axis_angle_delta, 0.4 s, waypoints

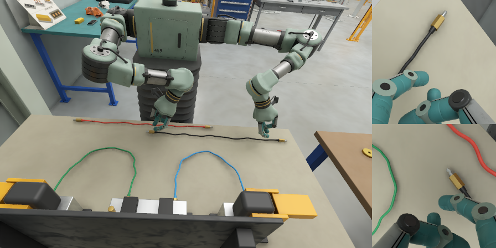R 369 -34 929, 15 -47 -87, -25 83 -49, 24, tips 0 29 103, 13 7 146, -14 8 146. L 373 473 929, 16 46 -87, 28 83 49, 24, tips 0 -28 102, 14 -8 147, -13 -8 146. Base. Camera 932 69 1484, -72 4 -69, -1 100 7

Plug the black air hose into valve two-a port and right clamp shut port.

right position: -2.6 2.6 -2.3; rotation: -0.03 0.01 -1.00 17.8; gripper: 2.4; thumb: 0.0 0.0 0.0; index: 0.0 0.0 0.0; middle: 0.0 0.0 -0.1
left position: -2.6 5.3 -2.3; rotation: 0.05 0.00 1.00 17.5; gripper: 2.4; thumb: 0.0 0.0 -0.1; index: 0.0 0.0 0.0; middle: 0.0 0.0 0.0
base: 0.0 0.0 0.0
